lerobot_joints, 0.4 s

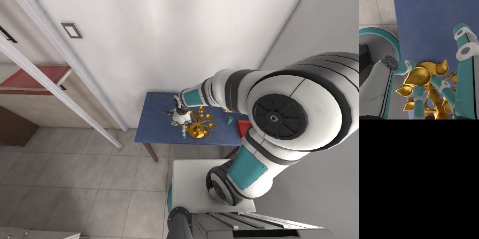R joints -27 3 135 -1 33 86, 412 178 204, 13 6 -99, 52 -85 2, 35, tips 0 -24 146, 89 -29 145, 16 22 146, -15 20 146, -95 -31 143. Torso joints 692. Base. Camera 12 187 845, 55 -1 -83, -1 -100 0
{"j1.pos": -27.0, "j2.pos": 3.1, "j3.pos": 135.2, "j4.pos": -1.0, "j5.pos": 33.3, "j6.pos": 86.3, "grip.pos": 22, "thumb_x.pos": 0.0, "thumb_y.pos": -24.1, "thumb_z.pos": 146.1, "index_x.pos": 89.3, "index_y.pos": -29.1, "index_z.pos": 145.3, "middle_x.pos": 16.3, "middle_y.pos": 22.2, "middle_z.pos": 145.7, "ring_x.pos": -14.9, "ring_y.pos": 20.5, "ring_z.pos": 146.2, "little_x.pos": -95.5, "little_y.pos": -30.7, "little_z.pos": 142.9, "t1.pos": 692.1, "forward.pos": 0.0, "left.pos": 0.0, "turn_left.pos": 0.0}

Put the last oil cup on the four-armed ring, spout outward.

{"j1.pos": -14.7, "j2.pos": -8.3, "j3.pos": 140.3, "j4.pos": 1.9, "j5.pos": 37.8, "j6.pos": 99.4, "grip.pos": 13, "thumb_x.pos": 0.0, "thumb_y.pos": -14.2, "thumb_z.pos": 141.2, "index_x.pos": 88.9, "index_y.pos": -28.9, "index_z.pos": 145.5, "middle_x.pos": 11.9, "middle_y.pos": 15.0, "middle_z.pos": 142.5, "ring_x.pos": -9.9, "ring_y.pos": 13.2, "ring_z.pos": 142.7, "little_x.pos": -100.7, "little_y.pos": -32.2, "little_z.pos": 139.0, "t1.pos": 692.1, "forward.pos": 0.0, "left.pos": -0.1, "turn_left.pos": 0.0}
